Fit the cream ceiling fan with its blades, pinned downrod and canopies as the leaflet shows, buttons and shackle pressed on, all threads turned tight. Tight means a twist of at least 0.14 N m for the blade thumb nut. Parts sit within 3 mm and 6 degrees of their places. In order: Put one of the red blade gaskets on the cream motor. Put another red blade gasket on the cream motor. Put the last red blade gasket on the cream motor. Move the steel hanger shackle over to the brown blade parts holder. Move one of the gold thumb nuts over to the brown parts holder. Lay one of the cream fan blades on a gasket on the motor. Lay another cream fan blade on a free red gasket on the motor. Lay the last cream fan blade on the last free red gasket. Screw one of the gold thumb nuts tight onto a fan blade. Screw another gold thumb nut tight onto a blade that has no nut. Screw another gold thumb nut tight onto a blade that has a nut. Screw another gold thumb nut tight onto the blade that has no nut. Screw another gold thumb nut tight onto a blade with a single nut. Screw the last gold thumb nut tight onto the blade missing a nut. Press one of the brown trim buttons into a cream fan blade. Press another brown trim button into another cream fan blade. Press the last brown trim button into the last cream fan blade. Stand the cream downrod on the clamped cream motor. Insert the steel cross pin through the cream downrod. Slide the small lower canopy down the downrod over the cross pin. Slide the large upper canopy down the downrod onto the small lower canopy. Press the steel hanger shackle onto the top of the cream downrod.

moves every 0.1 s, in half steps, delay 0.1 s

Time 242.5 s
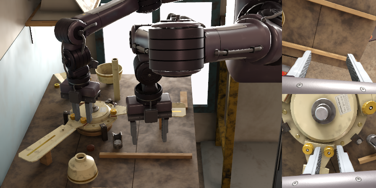C530 R452696548500600500594500467028e504615598 L503681496500600501599500512068e516582430

hold
R504488502
R504474505499500502500e496476507
R508458514497498505500e495464529
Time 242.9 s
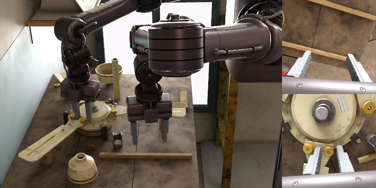C530 R452695548500600500594500467028e504614598 L503681496500600501599500512068e516582430

R515448526497496510505e504460556
R529446547494492515500e517462594
R542448566493488521500e536460622
R552452580493486526500e558476636
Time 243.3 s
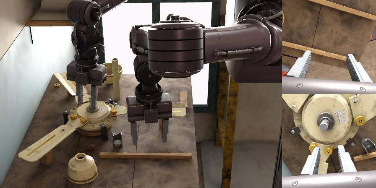C530 R455685553493600497595506471033e505605612 L503681496500600501599500512068e516582430

R558454586491486529500e581496640
R558460591492484532500
R556464594495482534500
R551470594498478533500
